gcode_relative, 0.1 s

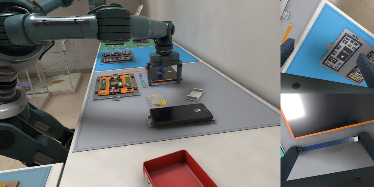R 532 -281 865, 0 1 -100, 94 -35 -1, 110. L 402 111 1078, 0 0 -100, 0 100 0, 110. Base. Camera 98 -934 1179, 40 82 -42, 89 -46 -6

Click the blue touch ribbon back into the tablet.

T1 G91 G1 X0.0 Y0.1 Z-0.4 A0.0 B0.0 C0.0 S97.0
